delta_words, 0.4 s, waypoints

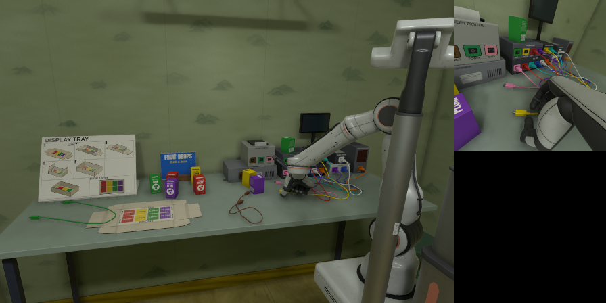R 304 571 1254, -27 90 34, 69 -6 72, 10, tips 24 44 154, 25 89 156, 9 62 105, -14 57 94, -30 55 85. Base. Camera 1391, 0 27 96, 100 -1 0

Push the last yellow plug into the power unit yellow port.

R left 2 down 2 away 2 tipaway 0 close 1t501501500i500500500m500500500r500500500l500500500 B500500500
